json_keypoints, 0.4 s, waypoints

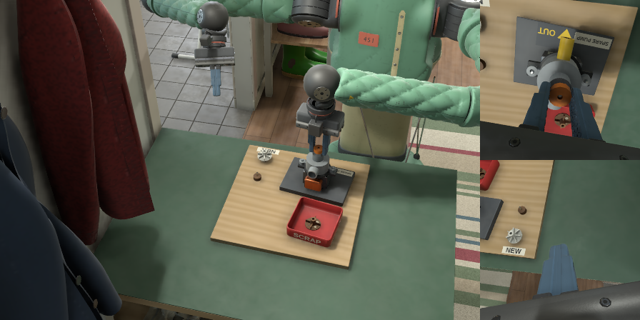R 573 -437 1002, 64 18 -74, 28 -96 0, 0. L 711 -123 970, 0 0 -100, 17 99 0, 24. Base. Camera 1878 28 2052, -69 -22 -69, -26 97 -5
{"right": {"points": [496.4, -459.1, 1091.4, 570.6, -427.4, 1002.0, 576.1, -446.7, 1002.0]}, "left": {"points": [710.2, -123.7, 1089.6, 714.4, -101.3, 969.8, 706.8, -145.0, 969.5]}, "base": [0.0, 0.0, 0.000]}

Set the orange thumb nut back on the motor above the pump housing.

{"right": {"points": [496.4, -459.0, 1091.3, 570.6, -427.3, 1001.9, 576.1, -446.5, 1001.9]}, "left": {"points": [709.4, -122.8, 1088.3, 725.3, -111.9, 968.3, 694.0, -134.6, 968.4]}, "base": [-0.2, 0.0, 0.000]}
